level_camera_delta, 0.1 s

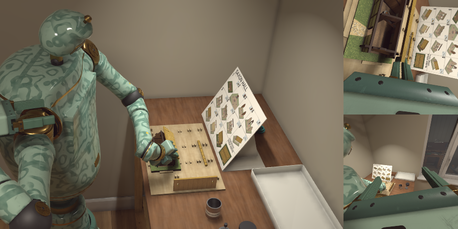R -288 652 930, 90 8 43, 44 -20 -88, 110. L 65 1194 1423, 53 61 59, 69 -71 11, 6. Base. Camera 1276, 3 57 82, 100 -5 0

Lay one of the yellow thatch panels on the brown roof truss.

R500500500 L497501499500500500494 B500500500
